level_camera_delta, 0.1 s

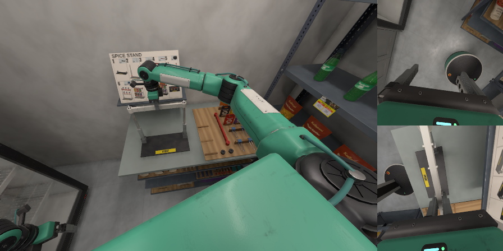R -176 469 548, 1 100 0, -15 0 99, 11. L -518 665 -8, 0 100 0, 90 0 43, 110. Base. Head -26 49. Camera 1652, 0 75 66, 100 0 0

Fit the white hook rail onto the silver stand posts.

R500504500500500500489 L500500500500500500500 E501500
